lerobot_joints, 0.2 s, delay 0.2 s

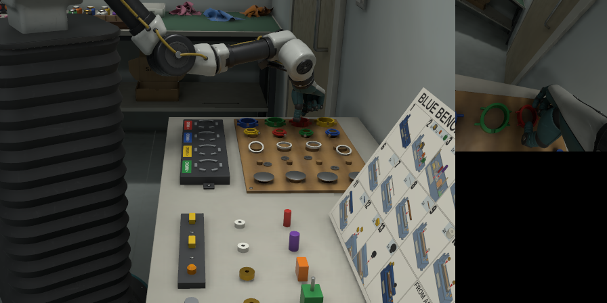R joints 30 17 66 38 -67 -41, 573 -316 14, 0 0 -100, 86 51 0, 17, tips 16 24 108, 17 69 107, 6 44 73, -10 40 65, -21 39 59. Torso joints 457. Base. Camera -411 -1452 551, 50 77 -39, 84 -54 2
{"j1.pos": 29.7, "j2.pos": 16.9, "j3.pos": 65.7, "j4.pos": 37.7, "j5.pos": -67.3, "j6.pos": -41.0, "grip.pos": 18, "thumb_x.pos": 15.8, "thumb_y.pos": 24.1, "thumb_z.pos": 108.3, "index_x.pos": 17.0, "index_y.pos": 69.4, "index_z.pos": 107.0, "middle_x.pos": 6.1, "middle_y.pos": 43.5, "middle_z.pos": 73.3, "ring_x.pos": -9.7, "ring_y.pos": 40.2, "ring_z.pos": 65.0, "little_x.pos": -21.3, "little_y.pos": 38.9, "little_z.pos": 58.6, "t1.pos": 457.5, "forward.pos": 0.0, "left.pos": 0.0, "turn_left.pos": 0.0}

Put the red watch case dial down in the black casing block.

{"j1.pos": 30.4, "j2.pos": 16.7, "j3.pos": 62.4, "j4.pos": 38.5, "j5.pos": -65.4, "j6.pos": -43.4, "grip.pos": 32, "thumb_x.pos": 15.4, "thumb_y.pos": 15.4, "thumb_z.pos": 107.6, "index_x.pos": 15.7, "index_y.pos": 78.6, "index_z.pos": 107.6, "middle_x.pos": 6.0, "middle_y.pos": 43.6, "middle_z.pos": 74.1, "ring_x.pos": -9.8, "ring_y.pos": 40.3, "ring_z.pos": 65.5, "little_x.pos": -21.2, "little_y.pos": 38.8, "little_z.pos": 59.7, "t1.pos": 457.4, "forward.pos": 0.0, "left.pos": -0.1, "turn_left.pos": 0.0}
